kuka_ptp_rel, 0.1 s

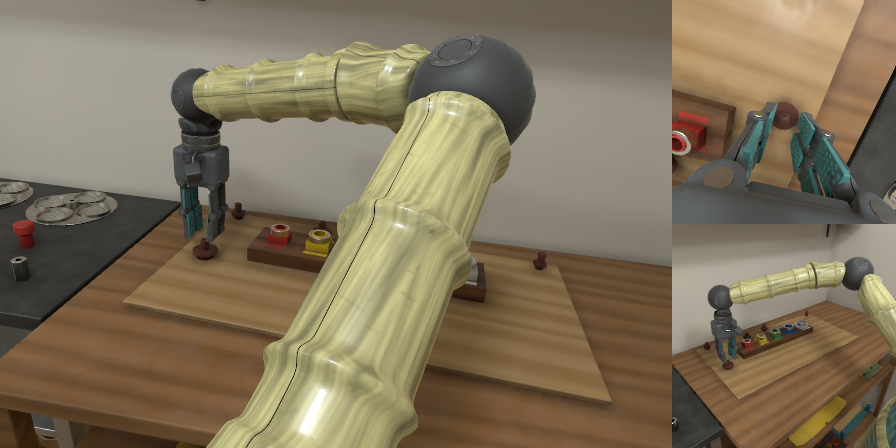R joints 124 19 64 90 -57 -78 63, 757 34 74, -1 0 -100, 5 100 0, 31. Torso joints 414. Base. Camera 14 -314 461, 90 13 -42, 18 -98 7

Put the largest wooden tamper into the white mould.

PTP_REL {A1 -0.16, A2 0.01, A3 -0.38, A4 0.39, A5 -0.21, A6 0.63, A7 0.16}
